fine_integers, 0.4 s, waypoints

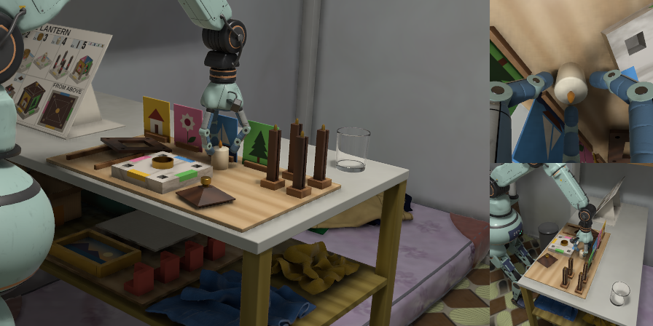R 550 -33 843, 0 0 -100, -50 87 0, 48, tips 0 -32 147, 28 16 147, -27 16 147. Base. Camera -636 -1018 1298, 76 58 -30, 62 -78 4
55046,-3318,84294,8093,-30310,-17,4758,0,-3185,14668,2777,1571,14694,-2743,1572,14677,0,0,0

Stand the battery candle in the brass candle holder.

55077,-3315,83160,8203,-30295,-8,2170,0,-2377,14665,1973,1096,14692,-2062,1167,14676,0,-1,0
